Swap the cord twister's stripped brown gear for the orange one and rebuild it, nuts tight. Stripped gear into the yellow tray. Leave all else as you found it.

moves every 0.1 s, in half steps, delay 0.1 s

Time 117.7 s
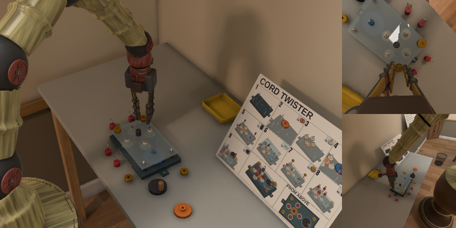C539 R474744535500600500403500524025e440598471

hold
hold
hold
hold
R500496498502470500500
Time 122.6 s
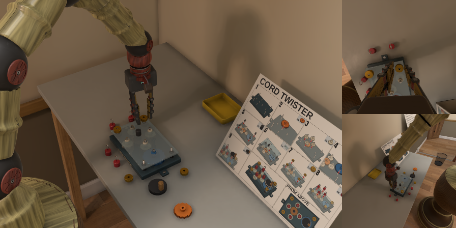C539 R474743536500600500596500529032e440598470

R499496496500610502500
R499496496500608502500
R499496496500608502500
R500496498500608500500
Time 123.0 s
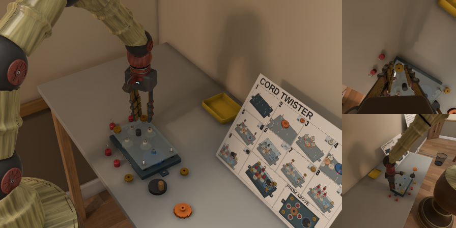C539 R474743535500600500587500450032e440598470

R500498498500608500500
R500496498502608500500
R500496498502608502500
R497496496500608502500
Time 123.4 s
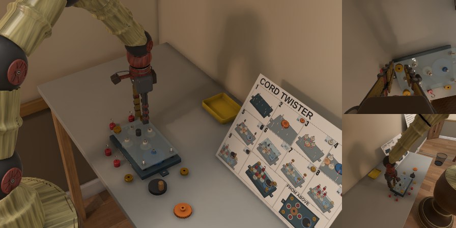C539 R474743536500600500524500403032e440598470

R499496496500608502500
R500496498500608500500
R500496498500608500500
R498498498502608502500
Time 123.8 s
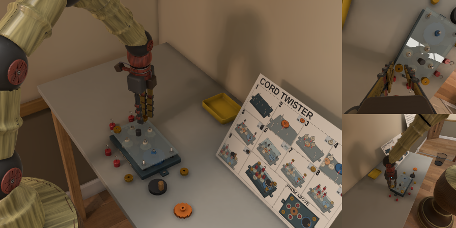C539 R474743535500600500447500415032e440598470

R498496498502608502500
R499496496500608502500
R499496496500606500500
R499498496500594500500
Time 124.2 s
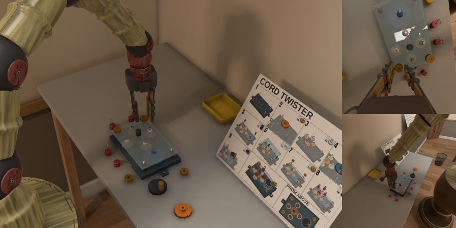C539 R474743535499600500402499480032e440598470

R498496498500574500500
R500496498500542500500
R500496498e506496513
hold
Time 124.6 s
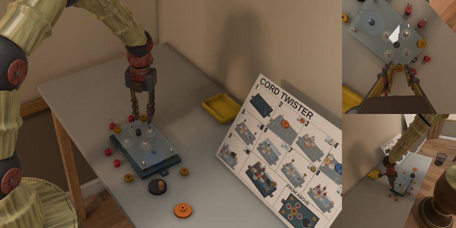C539 R474744535500600500403500524032e440598471

R497498496500500500468
hold
hold
R500496498
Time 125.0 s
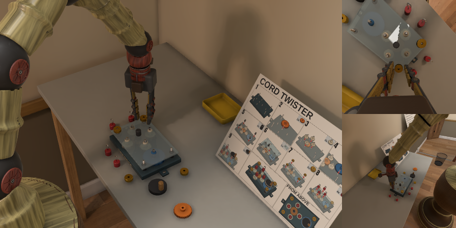C539 R474744535500600500403500524031e440597471

hold
hold
hold
hold
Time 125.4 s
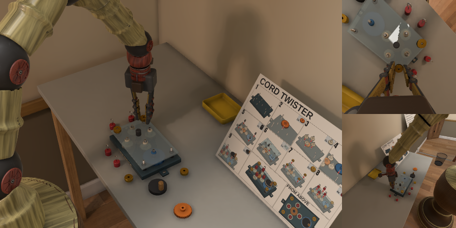C539 R474744535500600500403500524024e440597471

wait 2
R500496498502470500500
R500496498502436500500
R500496498500412500500
R500496498500398498500
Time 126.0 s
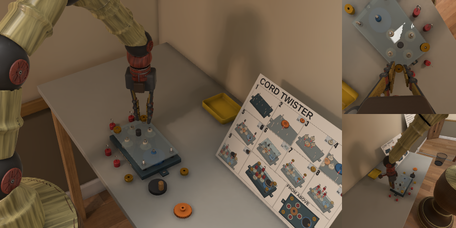C539 R474744535500600500400500502024e440597471

R498496498500390498500
R498496498500388498500
R498494498502388500500
R498494498502388500500
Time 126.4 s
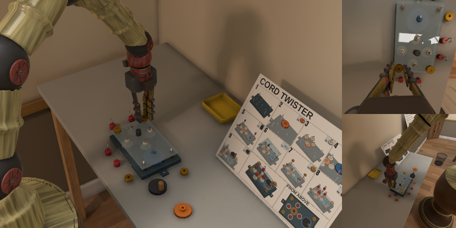C539 R475744535500600500428500430024e440597471

R498494498500388500500
R498494498500388498500
R498494498500390498500
R498494498500390500500
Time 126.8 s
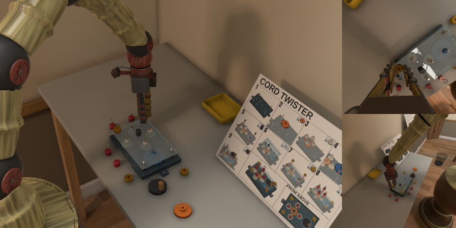C539 R475744535500600500503500400024e440597471

R498494498500388500500
R497494496500388500500
R497494496500388498500
R497494496500388498500
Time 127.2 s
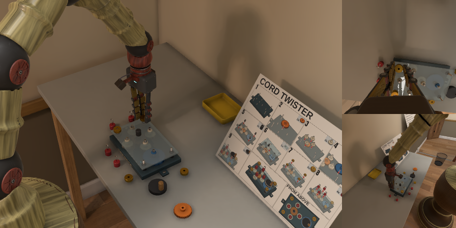C539 R475744536500600500576500435024e440597471

R497494496500388498500
R497494496500388498500
R497496496500388498500
R497498496498392498500
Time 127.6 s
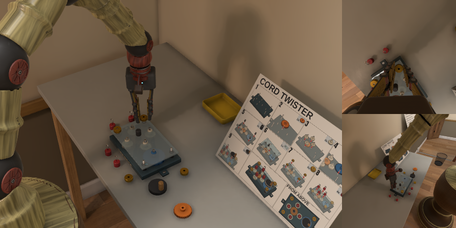C539 R474743536500600501599500512024e440597470

R499498496498406500500
R499496496500424500500
R499492496500456500500
R497488496
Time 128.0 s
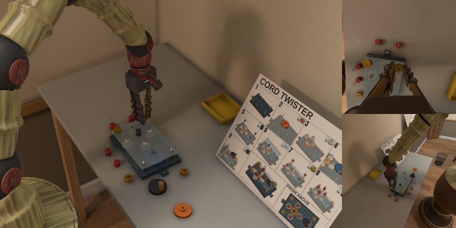C539 R474743536500600500568500573024e440597471

R497490496500498500500
hold
hold
R499486496
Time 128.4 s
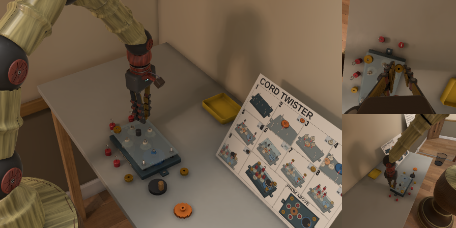C539 R474742535500600500563500578024e440597470

R500478498500502500500
R498472502500512500500
R497476506500524500500
R497484510500532500500
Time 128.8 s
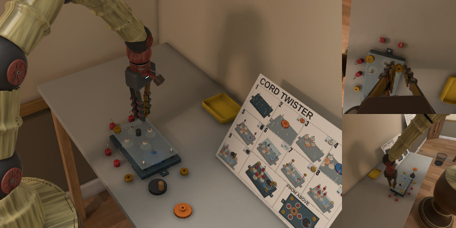C539 R474739536500600500566500575024e439595469

R498494512500536500500
R498498512500536500500
R498500512502536502500
R498500512502538502500
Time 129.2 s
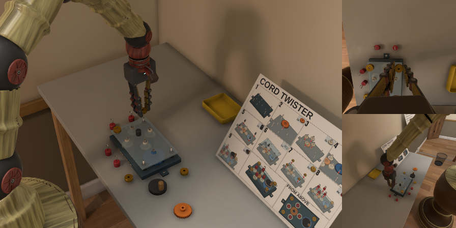C539 R474738539500600500582500557024e438596470

R497500510500538500500
R495500511500536500500
R496498513502536500500
R498498512502538500500
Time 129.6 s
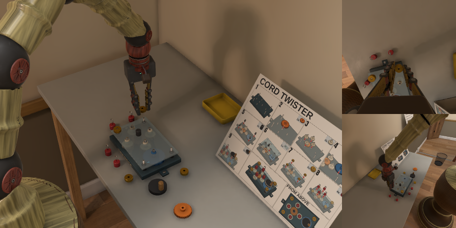C539 R473739542500600500595500532024e439597472

R498500512500538500500
R495500511500536500500
R495500511500536500500
R495500511502536502500
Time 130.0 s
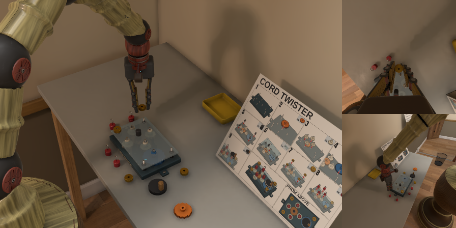C539 R473740545500600500600500504024e438599474

R498500512502536502500
R498498512500536500500
R497500510500538500500
R495500511500538500500
